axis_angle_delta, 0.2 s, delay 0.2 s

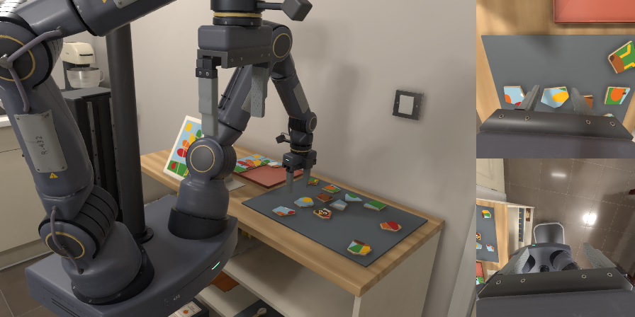R 354 -129 453, 0 0 -100, 0 -100 0, 110. L 175 522 57, -1 1 -100, 34 94 0, 62. Base. Camera 644 -570 587, -51 79 -35, 84 55 2

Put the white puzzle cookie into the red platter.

right position: 0.0 0.0 0.0; rotation: 0.94 -0.35 0.01 0.1
left position: 8.8 -3.4 -1.1; rotation: -0.17 -0.07 -0.98 2.1
base: 0.0 0.0 0.0
